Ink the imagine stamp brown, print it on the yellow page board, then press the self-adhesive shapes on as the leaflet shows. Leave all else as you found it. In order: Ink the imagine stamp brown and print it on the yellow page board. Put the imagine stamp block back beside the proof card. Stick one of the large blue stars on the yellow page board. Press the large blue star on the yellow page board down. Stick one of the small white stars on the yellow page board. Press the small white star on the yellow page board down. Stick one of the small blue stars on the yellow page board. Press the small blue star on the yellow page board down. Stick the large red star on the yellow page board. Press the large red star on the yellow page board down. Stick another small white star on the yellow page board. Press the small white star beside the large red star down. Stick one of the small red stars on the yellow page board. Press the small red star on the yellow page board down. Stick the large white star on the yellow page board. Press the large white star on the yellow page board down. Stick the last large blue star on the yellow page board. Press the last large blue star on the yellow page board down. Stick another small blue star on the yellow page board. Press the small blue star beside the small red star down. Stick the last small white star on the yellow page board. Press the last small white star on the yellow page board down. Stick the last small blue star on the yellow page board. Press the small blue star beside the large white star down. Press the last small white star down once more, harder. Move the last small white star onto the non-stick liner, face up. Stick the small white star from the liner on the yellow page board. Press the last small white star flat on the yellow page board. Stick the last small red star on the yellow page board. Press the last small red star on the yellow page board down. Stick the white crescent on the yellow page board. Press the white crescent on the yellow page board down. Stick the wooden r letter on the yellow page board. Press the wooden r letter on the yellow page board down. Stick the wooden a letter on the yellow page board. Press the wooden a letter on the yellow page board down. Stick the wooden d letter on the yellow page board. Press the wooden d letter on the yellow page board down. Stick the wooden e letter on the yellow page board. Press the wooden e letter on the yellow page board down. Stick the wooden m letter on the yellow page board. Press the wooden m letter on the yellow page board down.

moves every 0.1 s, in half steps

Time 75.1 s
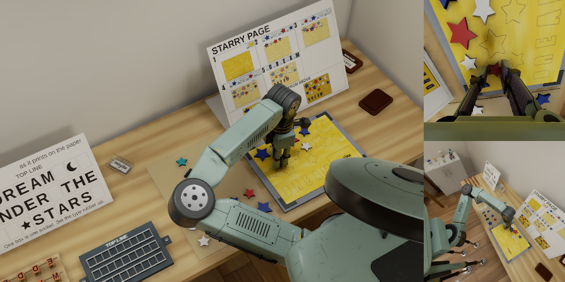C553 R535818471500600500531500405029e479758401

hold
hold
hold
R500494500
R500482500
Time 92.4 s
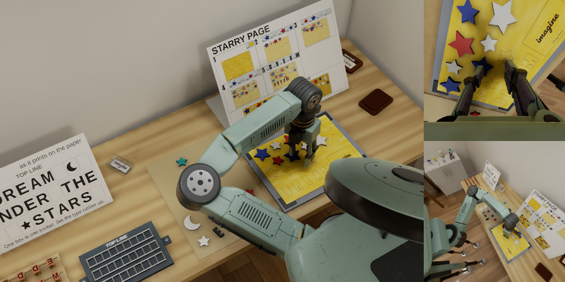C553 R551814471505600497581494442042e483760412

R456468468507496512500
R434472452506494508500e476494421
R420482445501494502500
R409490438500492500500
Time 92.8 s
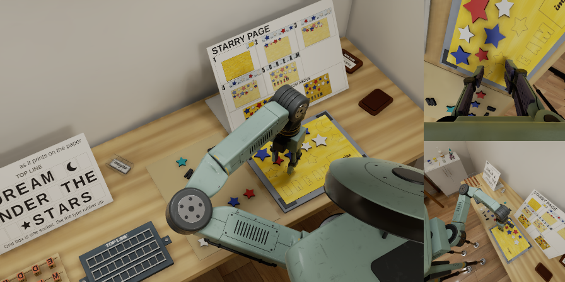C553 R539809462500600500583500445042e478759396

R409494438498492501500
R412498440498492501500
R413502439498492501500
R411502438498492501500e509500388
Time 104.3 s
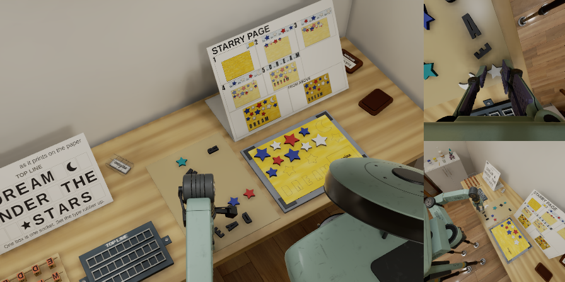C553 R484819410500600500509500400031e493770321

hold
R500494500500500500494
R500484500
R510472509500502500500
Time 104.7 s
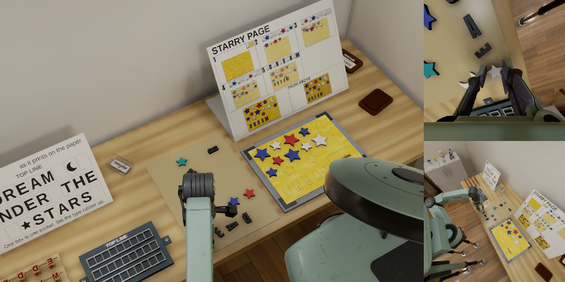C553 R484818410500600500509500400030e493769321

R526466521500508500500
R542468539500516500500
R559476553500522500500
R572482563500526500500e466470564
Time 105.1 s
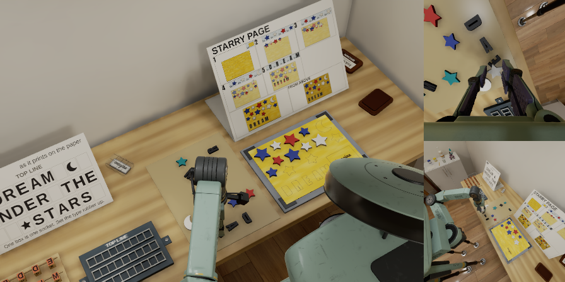C553 R493811418499600500498500400030e489764329

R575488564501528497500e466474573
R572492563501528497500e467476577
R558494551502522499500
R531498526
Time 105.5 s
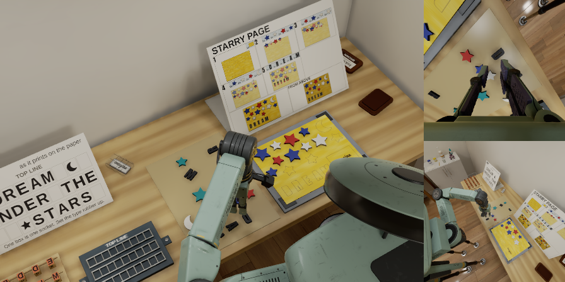C553 R508809431499600500478500402024e483758345

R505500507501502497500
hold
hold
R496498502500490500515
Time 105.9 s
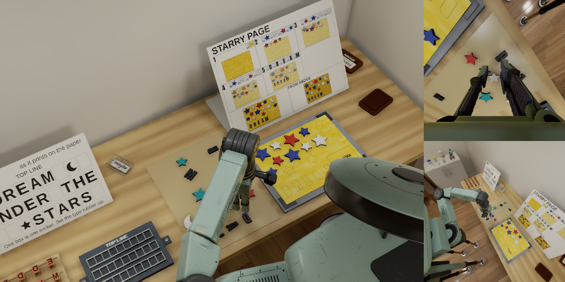C553 R509809431500600500477500403024e482758346

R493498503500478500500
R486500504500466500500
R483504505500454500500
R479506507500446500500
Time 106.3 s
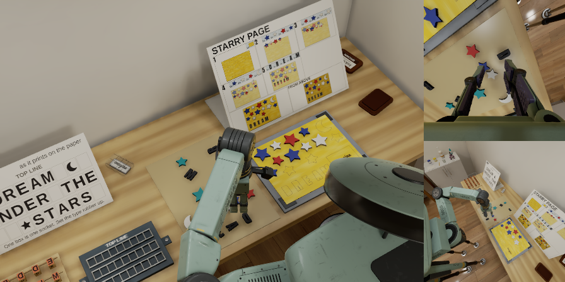C553 R506809432500600500502500400039e483755345

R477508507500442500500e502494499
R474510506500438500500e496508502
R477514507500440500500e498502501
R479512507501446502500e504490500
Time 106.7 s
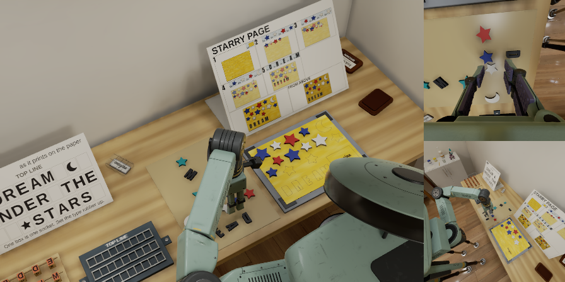C553 R501811434501600500545499411039e484754345

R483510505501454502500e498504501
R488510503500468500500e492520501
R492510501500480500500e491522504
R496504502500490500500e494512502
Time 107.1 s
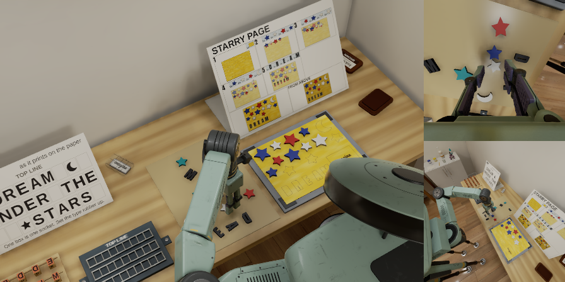C553 R498813435500600500567500426039e483757346

hold
R500500500
hold
R500502500
R500510500
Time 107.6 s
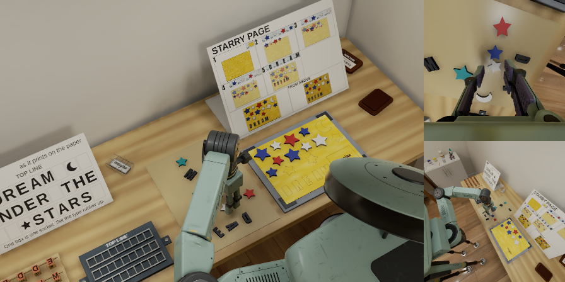C553 R498814435500600500568500427039e482757346

R502520499
R502524499
R500522500
R500516500
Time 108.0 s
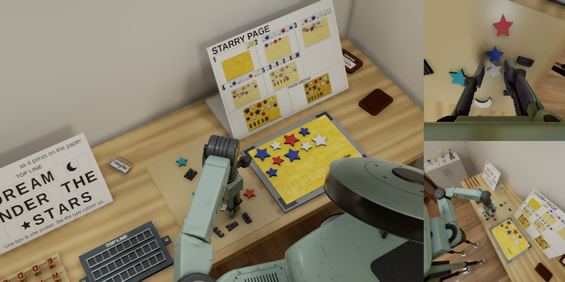C553 R498819435501600500568500427040e482759346

R500510500
R500504500
hold
hold
R500500500500500500487
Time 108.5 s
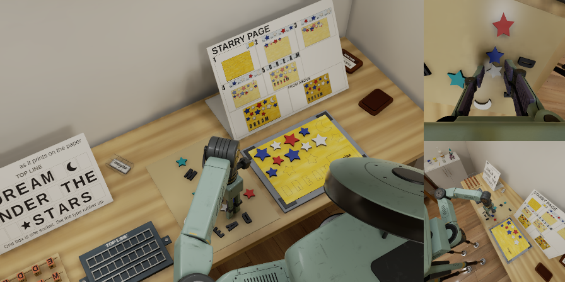C553 R498820435500600500568500427040e481760346

hold
hold
hold
hold
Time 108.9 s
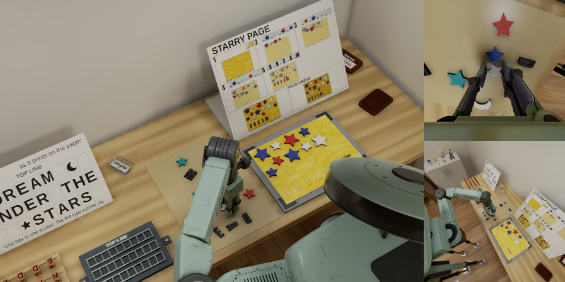C553 R498820435500600500568500427030e481760346

hold
R500494500500500500495
R500482500
R509470507500510500500
R527462517500526500500
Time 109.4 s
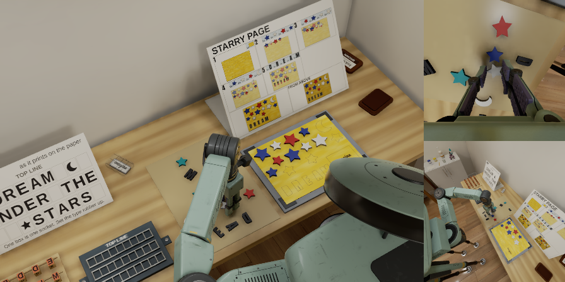C553 R499816435500600500566500425030e482758346

R547464530500542500500
R565472540500558500500
R575482544498566501500
R576488546500568500500
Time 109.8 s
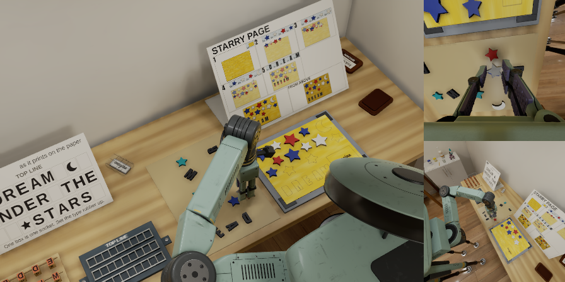C553 R512810443500600500532500405030e478757360

R576494546500570500500
R576498546502568499500
R577502548501568497500
R574506547499566498500
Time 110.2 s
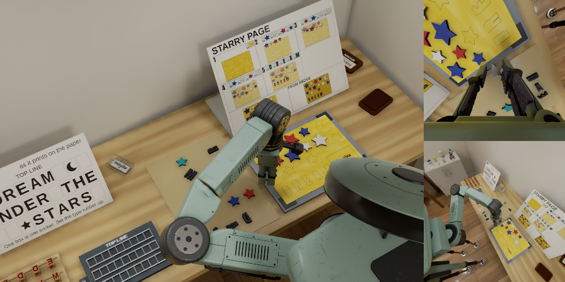C553 R528809453500600500480500402030e476758380

R570510542500564500500
R561514537502556499500
R547516528502542499500
R529520518502526499500
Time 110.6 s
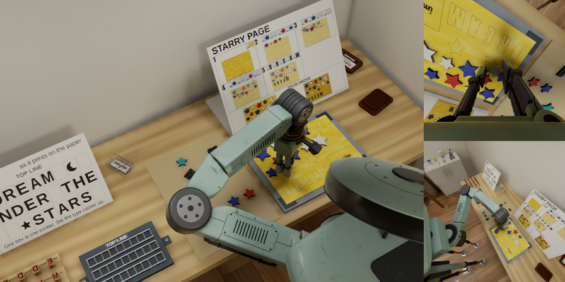C553 R541811461500600500444500417030e478761398

R515516511502514499500
R506508504499506498500
hold
hold
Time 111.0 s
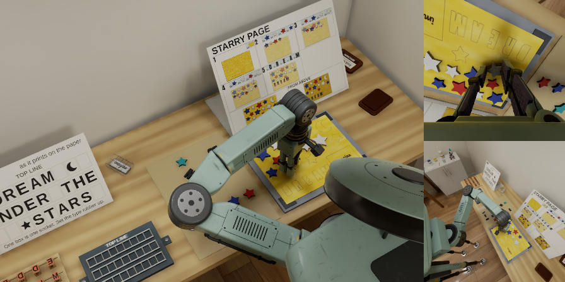C553 R544814463500600500436500423030e478763401

hold
R500506500
R501512502
R501514502
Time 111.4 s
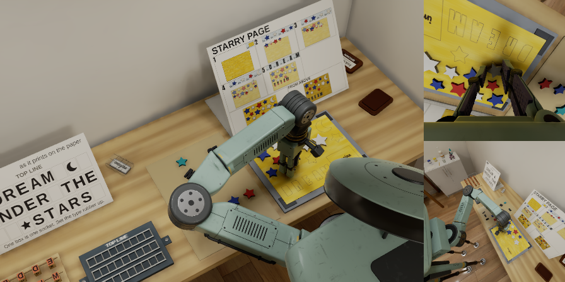C553 R544815463500600500436500423030e478763402

R500514500
R500514500
R500510500
R500506500
hold
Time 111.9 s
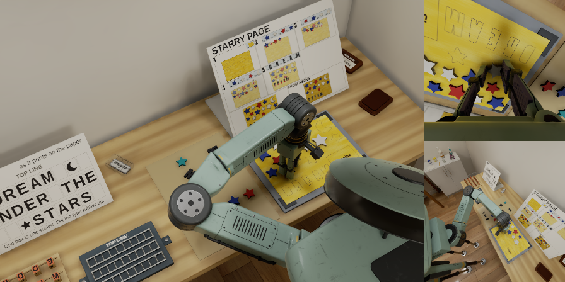C553 R544818463500600500436500423030e478764402

hold
R500502500
R500498500
hold
R500498500
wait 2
R500496500
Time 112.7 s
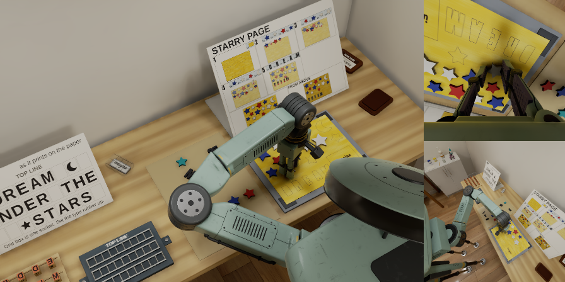C553 R544817463500600500436500423030e478764402

R500494500
hold
hold
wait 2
R500504500
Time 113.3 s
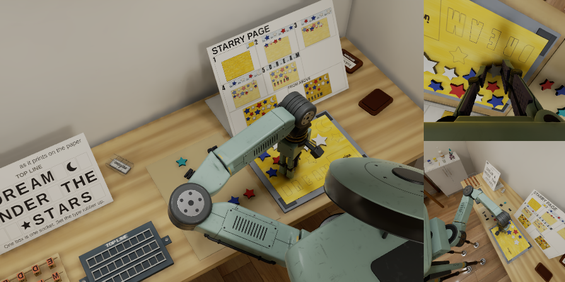C553 R544817463500600500436500423030e478764402

R500506500
R500506500
R500504500
hold
R500502500
hold
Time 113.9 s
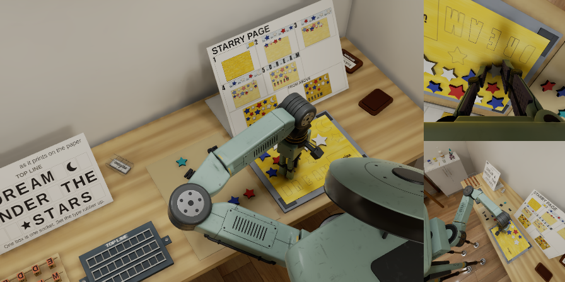C553 R544818463500600500436500423030e478764402

hold
R500502500501500502510
R500502500501500502509
hold
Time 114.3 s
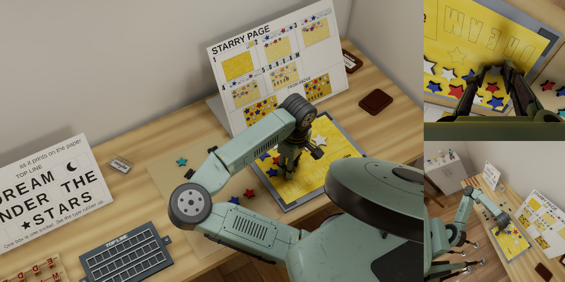C553 R544818463499600500436500423039e478764402

hold
R500494500
R500484500
R490482491496500502500
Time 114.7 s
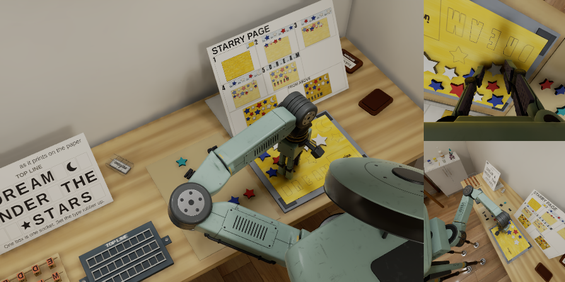C553 R544816463499600500436499423039e478763402

R474490474492500506500e500482478
R473500472490498508500
R485510485
R497512497
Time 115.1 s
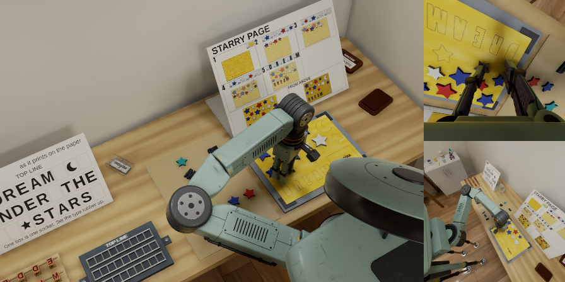C553 R539816458495600495437493423039e478761398

R500508500
hold
hold
R500496500
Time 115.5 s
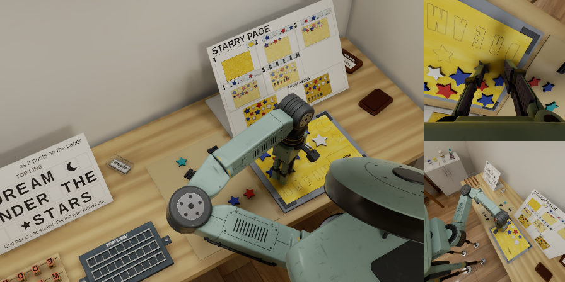C553 R539816458496600495437494423039e478761398

R497484497
R477472488505492496500
R452468474511484491500
R428478463508474494500
